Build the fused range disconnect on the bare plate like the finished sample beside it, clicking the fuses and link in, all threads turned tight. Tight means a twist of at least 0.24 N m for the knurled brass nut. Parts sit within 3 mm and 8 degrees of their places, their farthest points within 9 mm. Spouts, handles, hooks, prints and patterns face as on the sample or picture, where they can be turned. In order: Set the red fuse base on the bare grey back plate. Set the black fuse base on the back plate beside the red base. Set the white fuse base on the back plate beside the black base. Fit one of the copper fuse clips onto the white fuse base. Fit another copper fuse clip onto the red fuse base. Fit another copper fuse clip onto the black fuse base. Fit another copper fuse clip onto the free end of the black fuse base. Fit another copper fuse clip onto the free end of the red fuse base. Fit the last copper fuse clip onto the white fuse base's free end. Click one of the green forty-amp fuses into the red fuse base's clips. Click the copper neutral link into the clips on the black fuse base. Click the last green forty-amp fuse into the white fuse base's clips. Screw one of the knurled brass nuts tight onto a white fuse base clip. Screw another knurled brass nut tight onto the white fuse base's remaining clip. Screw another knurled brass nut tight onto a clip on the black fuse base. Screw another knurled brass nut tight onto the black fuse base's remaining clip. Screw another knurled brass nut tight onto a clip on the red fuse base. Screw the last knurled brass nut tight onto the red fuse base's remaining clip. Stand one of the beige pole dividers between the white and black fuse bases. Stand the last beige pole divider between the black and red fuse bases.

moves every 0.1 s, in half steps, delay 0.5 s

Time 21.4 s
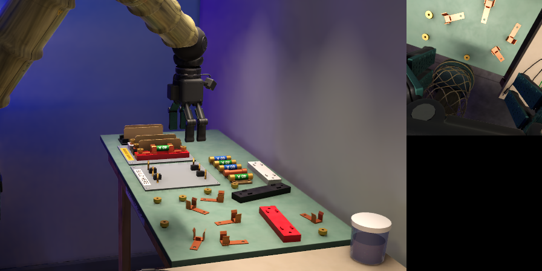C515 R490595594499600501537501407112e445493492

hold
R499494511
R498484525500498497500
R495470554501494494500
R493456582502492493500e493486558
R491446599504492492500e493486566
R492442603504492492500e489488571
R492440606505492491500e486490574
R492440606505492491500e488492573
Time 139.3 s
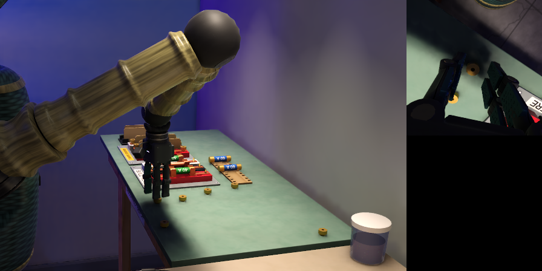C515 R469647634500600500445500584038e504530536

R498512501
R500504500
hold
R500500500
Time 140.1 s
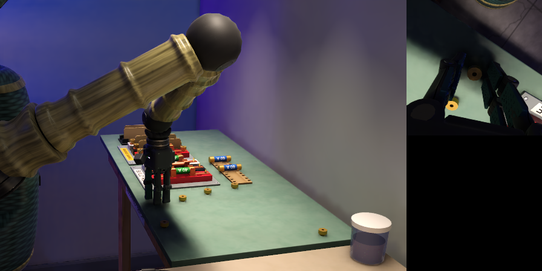C515 R470651633500600500445500584020e505531537

R498500501500500500504
hold
R500500500
R500498500
R501480502500498500500
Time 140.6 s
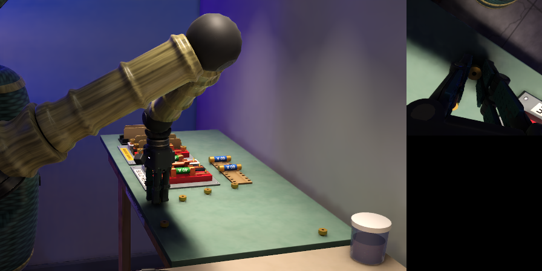C515 R470651634500600500445500584019e505531537

R502458509500496500500e495488488
R508434532500490500500e492484496
R517422558497484500500e490486519
R525436589497480500500e493500548
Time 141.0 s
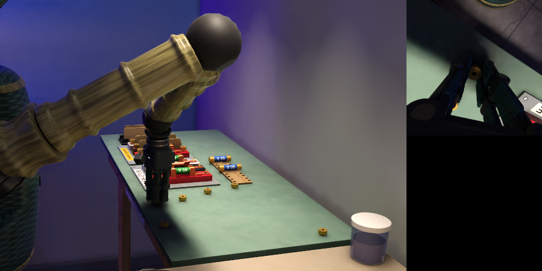C515 R470651634500600500445500584019e505531537

R530458611500476500500e498516572
R536480621500474500500e501528588
R537492623502472499500e499536595
R536500624502470499500e496542595
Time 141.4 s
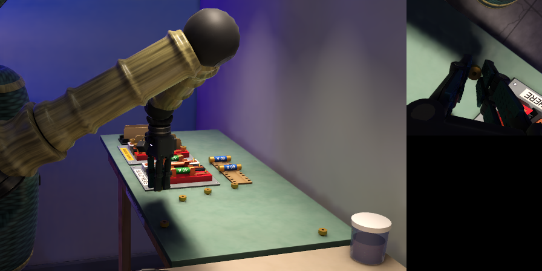C515 R472636643500600500438500578019e503528538

R533502624502470499500e491546596
R534502622502472499500e487548597
R536502624502472499500e480550598
R536504621502474499500e474550600
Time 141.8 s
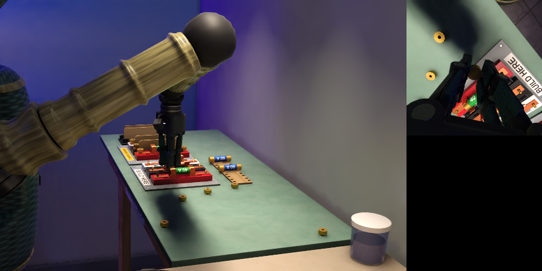C515 R479632665499600499425500566019e502534556

R535510617503476497500e470552595
R528520599503482497500e471552584
R520530574503486497500
R513534544503490497500
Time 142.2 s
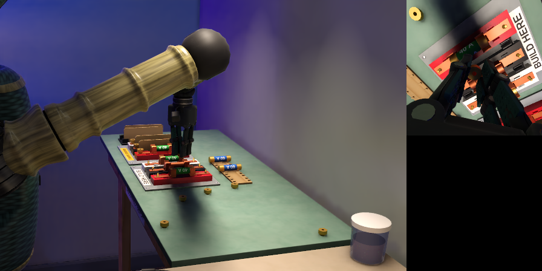C515 R487632692499600499413500549019e500544577

R505532519
R502518506502498499500
hold
hold
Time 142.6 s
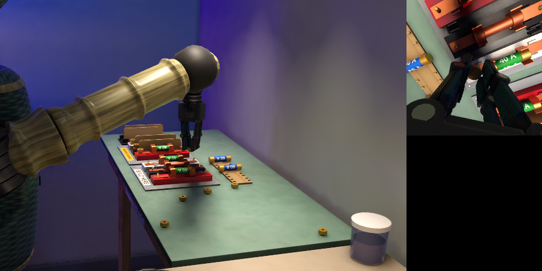C515 R494636714499600499406500535019e493556596

hold
R503504500
R506508501
R503512500
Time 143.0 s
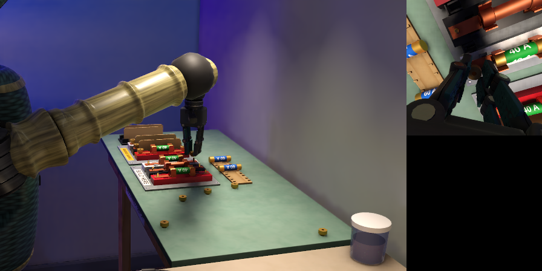C515 R494640716500600500406500533019e493558599

R500512500
R500512500
R500512500500508500490
R500506500500544500500e495496504
R498502501500584500500
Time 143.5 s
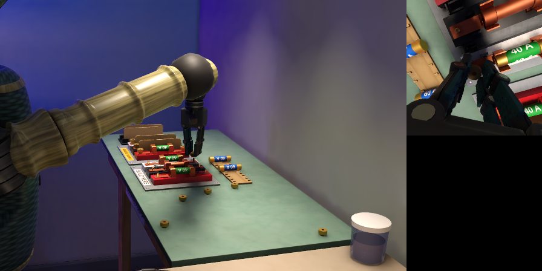C515 R495641716500600500406500533019e493559599

R498502501500602500500e485478507
R500502500502604499500
R500502500502604499500e484472506
R500502500502606499500
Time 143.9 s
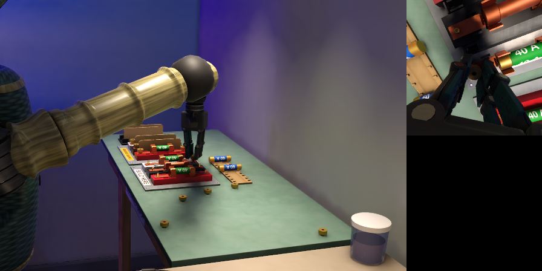C515 R495643716500600500411500546019e493560599

R500500500502608499500e479470509
R500500500500608497500
R500500500500610497500e475468511
R500500500500612497500
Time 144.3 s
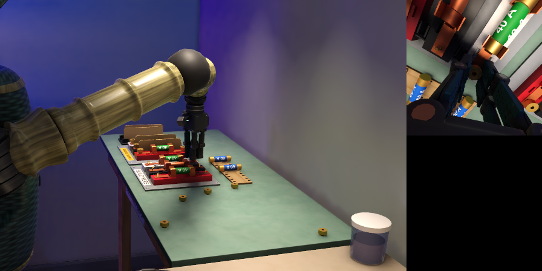C515 R495643716499600500460500592018e489554601

R500500500502610499500
R500500500502610496500e467468514
R500500500502610496500
R500498500500610497500
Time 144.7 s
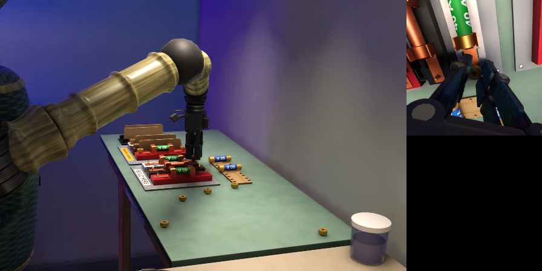C515 R495644716499600500549501587018e484548603

R500498500500610497500
R500498500500610497500
R500498500500604497500e460476521
R500498500500596497500
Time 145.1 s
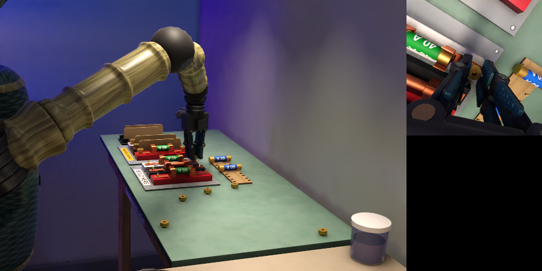C515 R495644716500600500594500533018e478541606

R500498500502590499500e479488509
R500498500502588499500e500498500
R500498500502588499500e502500499
R502498499502590499500e503500497
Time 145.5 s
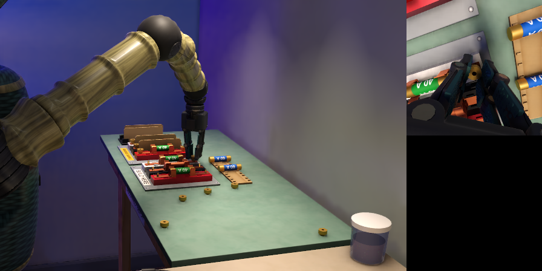C515 R495644716500600500588500453018e469535611

R500498500502588499500e499498498
R500498500503588497500e499496498
R500498500503588497500e499496498
R500496500504588499500e497494500
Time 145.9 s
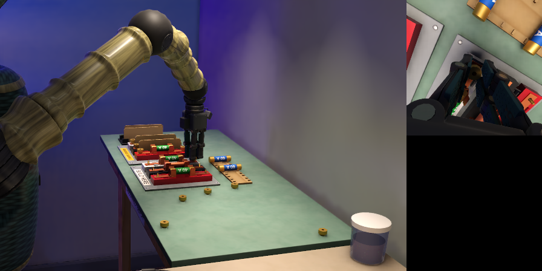C515 R495644716500600499531499405018e466534612

R500496500504588499500e500496500
R500496500503590497500e497496500
R500496500503578497500e502496496
R500496500503544497500
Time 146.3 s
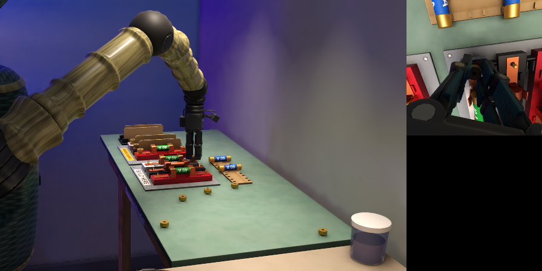C515 R495644716500600499473499404018e467535612

hold
hold
R500496500499452498510
R500496500500406500507e536518481
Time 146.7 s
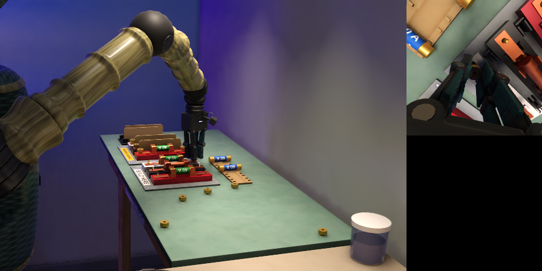C515 R495644716500600499416499446018e467535612

R500496500500390500500
R499500498497388500500e543530480
R497502500497386500500
R500502500498388501500e537532482
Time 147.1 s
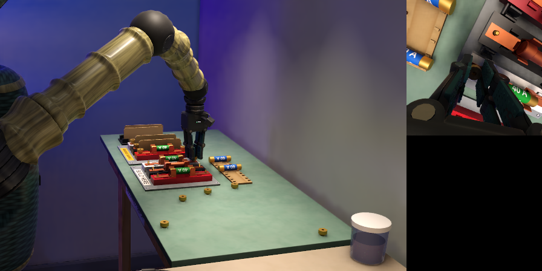C515 R495644716500600500415500447018e468535611

R500502500498390501500
R500500500500392500500e533532483
R498500501500392500500
R502500499498392501500e528532487
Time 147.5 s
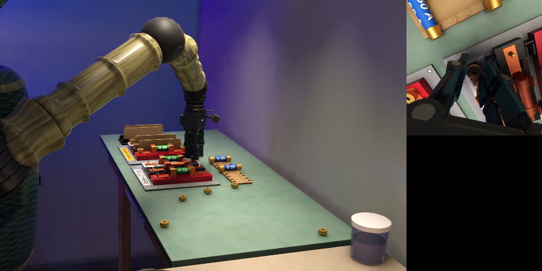C515 R495643716500600499493500400025e477541607

R499500498498392501500
R499502498498394501500e524532488
R498500501500394500500
R498500501500394500500e519528492
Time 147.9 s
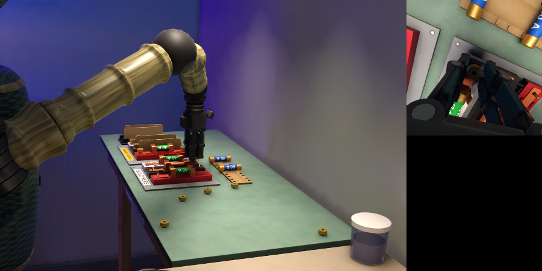C515 R495643716500600500561500420025e484547603

R498500501498392501500
R500500500498392501500e518532493
R500500500500394500500
R499500498500396500500e515526493
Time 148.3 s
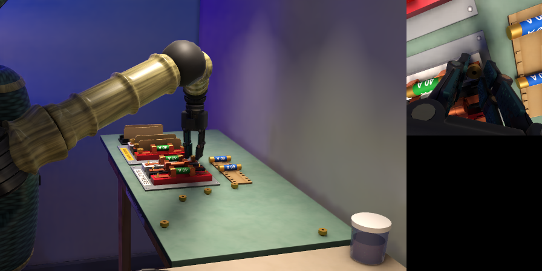C515 R495643716500600500600500500025e489554601

R497500500500398500500
R500502500498398501500e510526497
R502500499497398500500
R500500500500398500500e510524497
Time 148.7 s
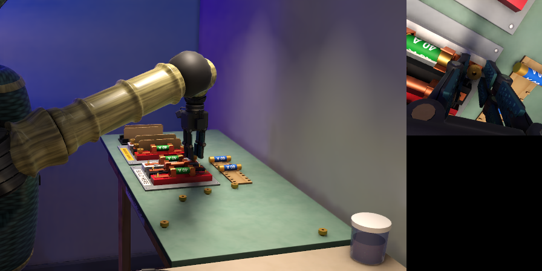C515 R495643716500600500576500565025e493560599

R498498501500398500500
R500502500500398500500e510526497
R500500500500398500500
R499500498498428501500
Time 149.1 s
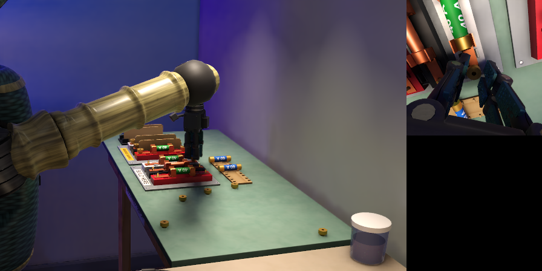C515 R495643716499600500509500600025e495565598

R497500500500470500500
R498500501500494500500
hold
R500500500500502500475
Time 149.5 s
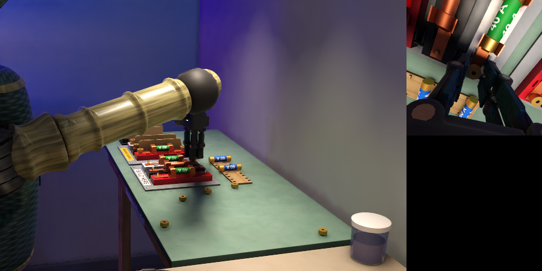C515 R495643716500600500437500578025e497570597

R500500500500532500500
R500498500500572500500
R500498500502596499500
R500498500502604499500
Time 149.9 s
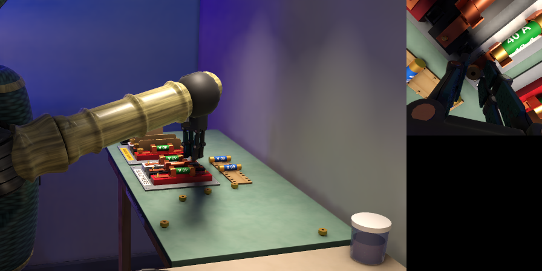C515 R495643716500600500421500561025e497570598

R500498500502604499500e490474503
R500498500502604499500
R500498500502604499500e490478506
R500498500502604499500
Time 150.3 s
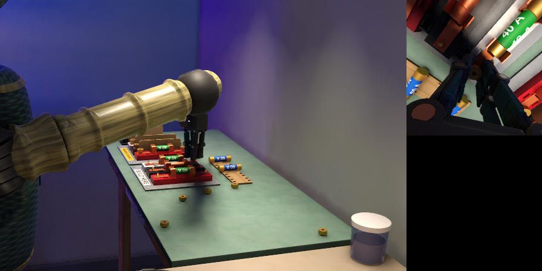C515 R495643716500600500455500589018e496566598

R500498500502604499500e487474506
R500498500500604497500
R500498500500606497500e484472506
R500496500500608497500
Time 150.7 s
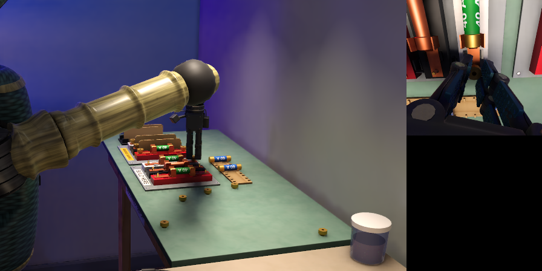C515 R495643716500600500531500595018e493561599

R500496500500608497500
R500496500500608497500e476468509
R500496500500608497500
R500496500500608497500e473468512
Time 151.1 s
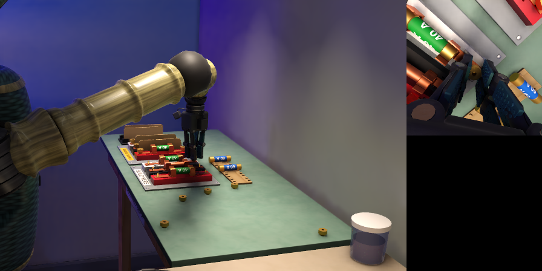C515 R495644716499600500590501544018e490556601

R500496500500608497500
R500496500500608497500
R500496500500610497500e464466517
R500496500500612497500
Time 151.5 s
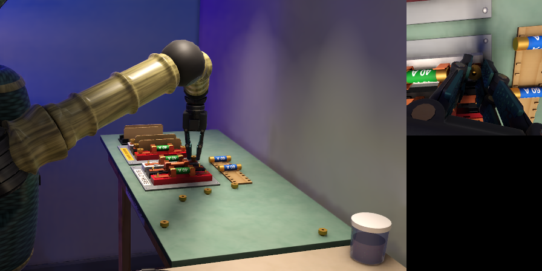C515 R495644716499600500594501465018e485549603

R500496500500612497500e460468521
R500496500500612497500
R500496500500606497500e457472523
R500496500500598497500
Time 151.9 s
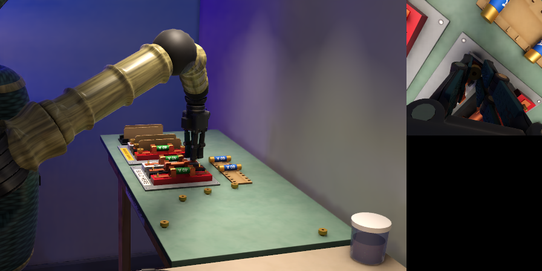C515 R495644716499600500538501407018e479542606

R500496500500592497500e469482518
R500496500500588497500e479488512
R500496500500588497500e491494505
R500494500500568497510e502500499
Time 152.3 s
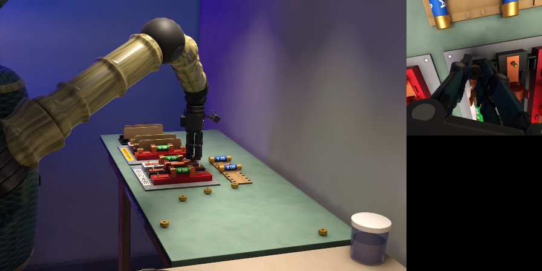C515 R495644716499600500457500410018e471536610

R500494500500492500508
R500494500500418500500e536518481
R500502500499390498500e548530476
R500504500499386498500e553538474
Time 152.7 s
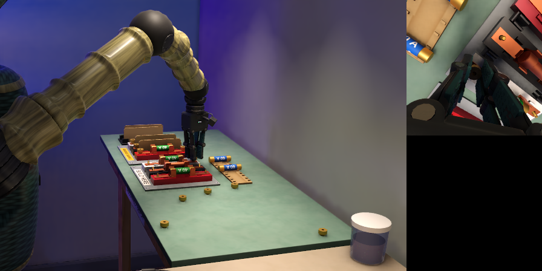C515 R495644716499600500410499457018e466534612

R500502500498386501500
R500500500498388501500e540536482
R500500500498390501500
R499500498498390501500e530530486
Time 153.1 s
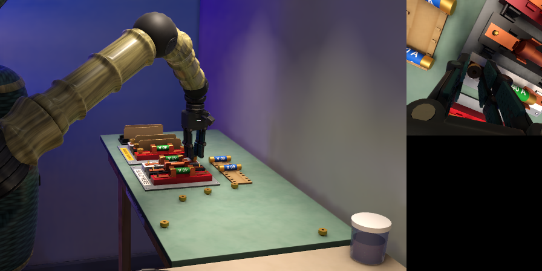C515 R495643716500600500433500426026e473538608

R500500500500392500500
R498502501500392500500e527532488
R500500500498392501500
R500500500498392501500e522532489
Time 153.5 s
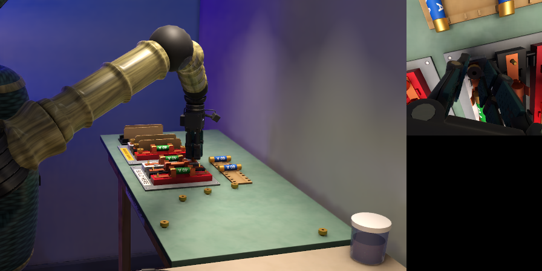C515 R495643716500600500512500401026e482545604

R497500500500394500500
R497502500500394500500e519530492
R500498500500396500500
R502500499498398501500e515528493
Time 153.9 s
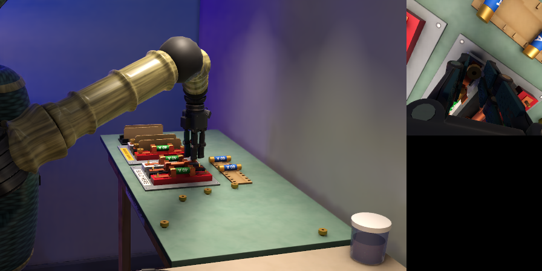C515 R495643716500600500574500433026e488552602

R500500500499396498500
R498502501500396500500e512526495
R498500501498396501500e512528495
R500500500498398501500
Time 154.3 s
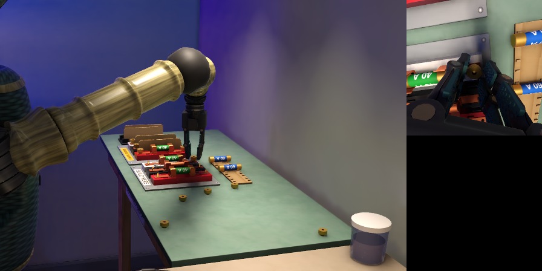C515 R495643716500600500599500517026e492558600

R500500500500398500500e510522494
R499498498500398500500
R499500498500396500500e510524497
R500500500500396500500
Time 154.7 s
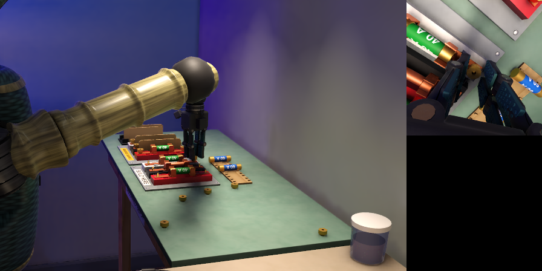C515 R495643716500600500558500581026e494564599

R500502500498396501500e506520498
R498500501498396501500
R498502501500420500500e504516499
R500500500500462500500
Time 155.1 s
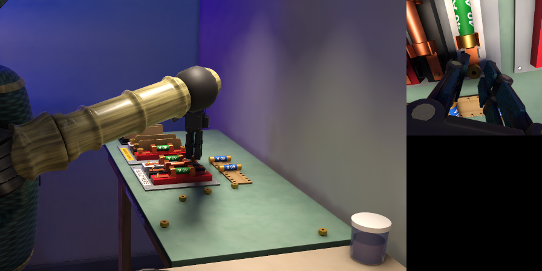C515 R495643716500600500484500599026e496568598

R499500498
hold
hold
hold
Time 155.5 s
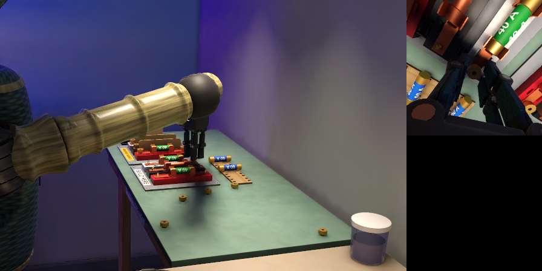C515 R495643716500600500423500564026e497572597

R500500500502544499474e494478502
R500500500502586499500
R500496500502602499500e491472505
R500498500500604500500
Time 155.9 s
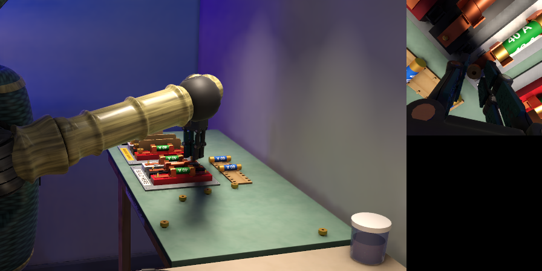C515 R495643716500600500421500561026e498572597

R500498500500604500500e491480505
R500498500502604499500
R500498500502604499500e490476503
R500496500502604499500
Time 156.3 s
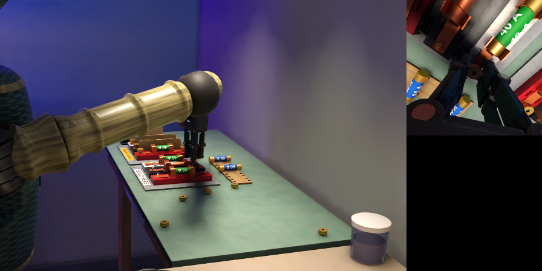C515 R495643716500600500460500592019e496567598

R500496500502604499500e488474505
R500496500502604499500
R500496500502602499500e487474506
R500496500502604499500
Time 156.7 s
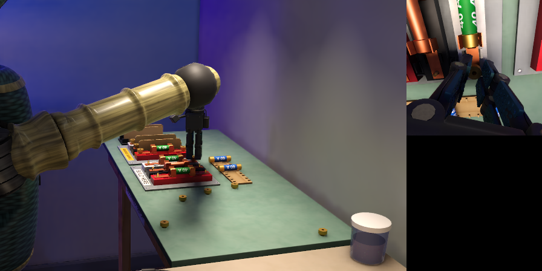C515 R495643716500600500537500593019e494563599

R500496500500606497500e482470507
R500496500500608497500
R500496500500608497500e478468508
R500496500500608497500
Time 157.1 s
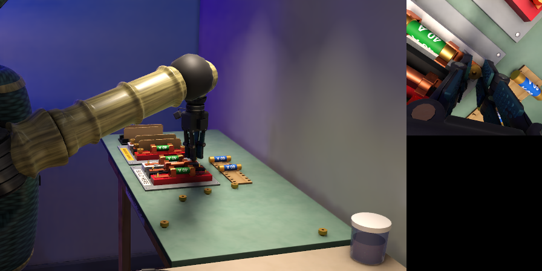C515 R495644716499600500587501548019e491557600

R500496500502608496500e473466512
R500496500502608496500
R500496500500610497500e467464514
R500496500500612497500
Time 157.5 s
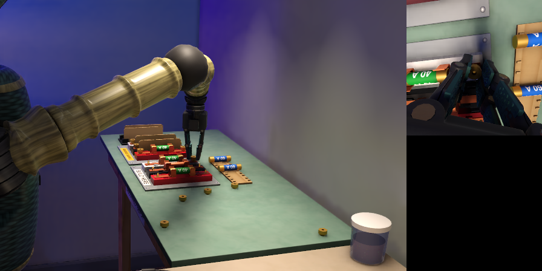C515 R495644716499600500596501471019e487552602

R500496500500614497500e461464519
R500496500500612497500
R500496500500612497500e458470522
R500496500500614497500
